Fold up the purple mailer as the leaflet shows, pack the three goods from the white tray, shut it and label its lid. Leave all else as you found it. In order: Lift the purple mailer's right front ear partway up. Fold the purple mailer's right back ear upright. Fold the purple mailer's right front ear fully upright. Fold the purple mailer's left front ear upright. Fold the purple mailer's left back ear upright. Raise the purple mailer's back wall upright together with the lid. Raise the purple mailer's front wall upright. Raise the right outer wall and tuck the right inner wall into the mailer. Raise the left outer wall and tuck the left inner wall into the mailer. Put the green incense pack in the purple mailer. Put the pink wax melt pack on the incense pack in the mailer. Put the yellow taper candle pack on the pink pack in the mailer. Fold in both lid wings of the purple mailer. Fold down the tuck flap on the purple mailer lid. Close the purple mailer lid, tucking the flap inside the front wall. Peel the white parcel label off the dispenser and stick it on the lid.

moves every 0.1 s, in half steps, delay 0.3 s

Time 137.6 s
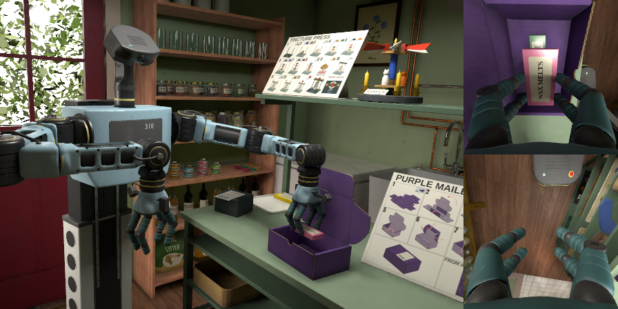C511 R456598463500600500562500578045t518469632i519531631m481531631r481469631e389542425 L560606519500600500415500448040t519528630i519471631m481472631r481528631e524552587

L497562500
L497542500
hold
hold
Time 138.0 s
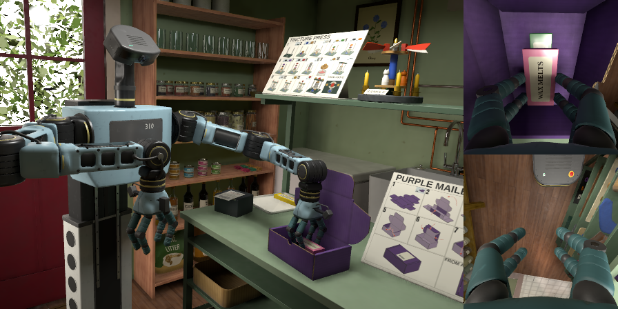C511 R456598463500600500562500578045t518469632i519531631m481531631r481469631e389542425 L561619519499600500415499448040t519528630i519471631m481472631r481528631e523556586

hold
hold
Lt500494499i500511498m500511498r500489498
Lt500499500i500499500m500501500r500501500
Lt500502500i500498500m500498500r500502500
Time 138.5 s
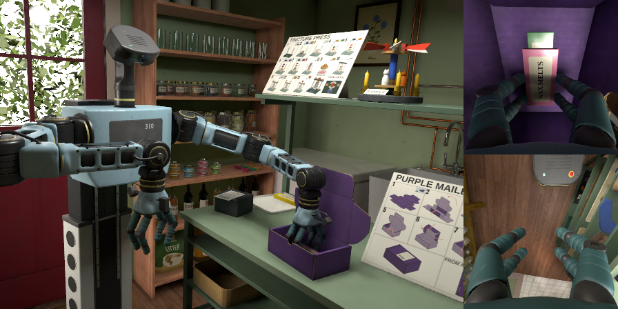C511 R456598463500600500562500578045t518469632i519531631m481531631r481469631e389542425 L561623519499600500415499448041t519528631i519471631m481471631r481528631e523558586

Lt500504500i500496500m500496500r500504500
L499500502t500506500i500495500m500494500r500506500
Lt500506500i500495500m500494500r500506500
Lt500504500i500497500m500496500r500504500
Lm500499500
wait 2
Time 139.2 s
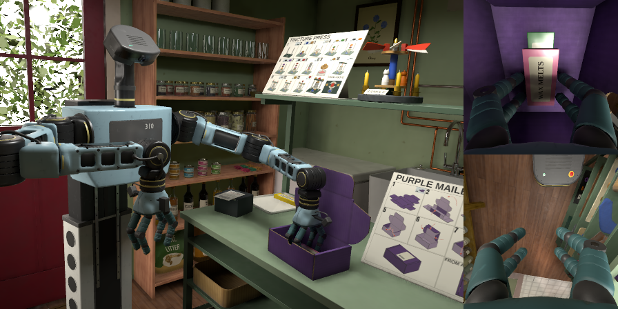C511 R456598463500600500562500578045t518469632i519531631m481531631r481469631e389542425 L561623519499600500415499448052t519534631i519466631m481466631r481534631e523558586

L496480502
L494448500
L494420498
L494404498
L472404505e508464512
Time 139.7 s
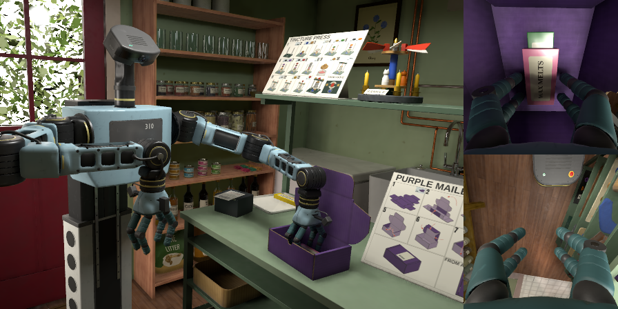C511 R456598463500600500562500578045t518469632i519531631m481531631r481469631e389542425 L561622519499600500415499448055t519536631i519465631m481464631r481536631e523558586

L435412517e504464541
L407430552e497476577
L397450594502498501500e485478612
L406466630e467484641
